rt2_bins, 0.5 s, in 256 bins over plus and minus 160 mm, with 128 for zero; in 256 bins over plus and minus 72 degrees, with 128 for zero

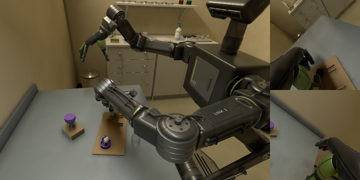R 550 -214 998, 0 0 -100, 100 0 0, 96, tips 15 -12 123, 21 106 124, 4 106 125, -13 107 122, -28 104 102. L 479 -60 790, 1 -3 -100, 13 99 -2, 18, tips 17 -24 106, 17 -70 108, 7 -43 74, -10 -40 66, -21 -39 60. Base. Camera 500 518 1272, -18 -83 -53, -98 18 5

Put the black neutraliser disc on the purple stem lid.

0 128 128 128 128 128 128 0 128 128 128 128 128 128 128 128 128 128 128 128 128 128 128 128 129 119 128 129 129 207 128 128 128 128 128 128 128 128 128 128 128 128 128 128 128 128 128 128
